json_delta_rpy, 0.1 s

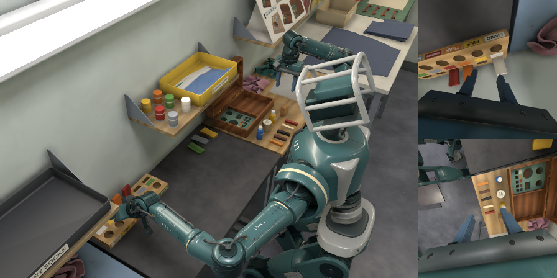R 311 -304 1082, 0 -1 -100, 100 -1 0, 58. L 564 491 911, 70 1 -71, 33 88 34, 44. Base. Camera -134 1045 1958, 40 -65 -65, -85 -52 0

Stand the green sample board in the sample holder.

{"left": {"position": {"x": -2.2, "y": -11.9, "z": -0.2}, "rotation": {"roll": 2.8, "pitch": 0.2, "yaw": -2.8}}}
